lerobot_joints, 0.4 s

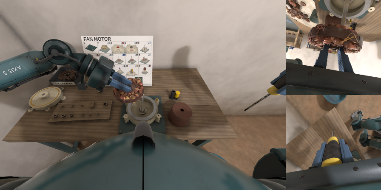R joints 121 87 -90 119 -71 115 -33, 310 -390 292, 1 3 -100, -94 35 0, 29. L joints 75 58 -70 124 -67 53 -33, 372 57 231, -1 -80 -60, 100 -1 0, 23. Torso joints 389. Base. Head 0 50. Camera 107 0 493, 64 0 -77, 0 -100 0
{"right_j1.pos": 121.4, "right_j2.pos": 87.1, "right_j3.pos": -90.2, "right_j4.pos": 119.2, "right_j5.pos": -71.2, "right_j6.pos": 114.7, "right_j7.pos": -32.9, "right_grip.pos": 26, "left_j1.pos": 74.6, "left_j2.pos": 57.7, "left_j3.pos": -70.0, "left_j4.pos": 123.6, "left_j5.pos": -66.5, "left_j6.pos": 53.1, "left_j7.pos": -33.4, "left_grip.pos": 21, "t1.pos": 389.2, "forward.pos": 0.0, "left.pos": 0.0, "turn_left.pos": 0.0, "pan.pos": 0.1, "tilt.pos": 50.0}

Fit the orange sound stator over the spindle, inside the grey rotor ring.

{"right_j1.pos": 121.4, "right_j2.pos": 87.2, "right_j3.pos": -90.1, "right_j4.pos": 119.2, "right_j5.pos": -71.2, "right_j6.pos": 114.7, "right_j7.pos": -33.0, "right_grip.pos": 0, "left_j1.pos": 70.6, "left_j2.pos": 70.0, "left_j3.pos": -69.5, "left_j4.pos": 127.8, "left_j5.pos": -66.5, "left_j6.pos": 48.4, "left_j7.pos": -34.4, "left_grip.pos": 0, "t1.pos": 389.9, "forward.pos": 0.1, "left.pos": 0.0, "turn_left.pos": 0.0, "pan.pos": 0.1, "tilt.pos": 50.0}
